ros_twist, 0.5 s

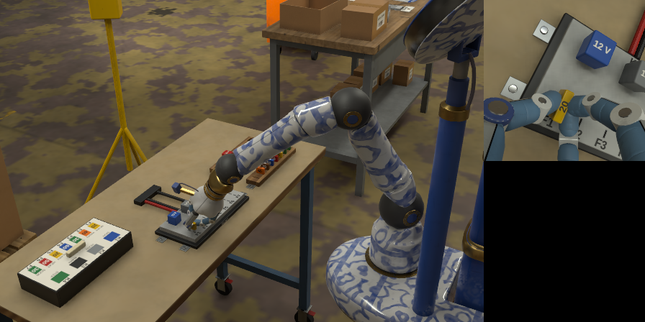R 563 227 56, 54 -1 -84, -1 -100 1, 3, tips 0 -11 145, 5 7 143, -5 8 143. Base. Camera -268 1287 1023, 46 -73 -50, -86 -51 -3

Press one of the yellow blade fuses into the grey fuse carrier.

twist: {linear: {x: 0.001, y: -0.001, z: -0.015}, angular: {x: 0.00, y: 0.00, z: 0.00}}
gripper: {position: 0.049}
thumb: {thumb_x: 0.000, thumb_y: 0.000, thumb_z: 0.000}
index: {index_x: 0.000, index_y: 0.000, index_z: 0.000}
middle: {middle_x: 0.000, middle_y: 0.000, middle_z: 0.000}
cmd_vel: {linear: {x: 0.000, y: 0.000}, angular: {z: 0.000}}
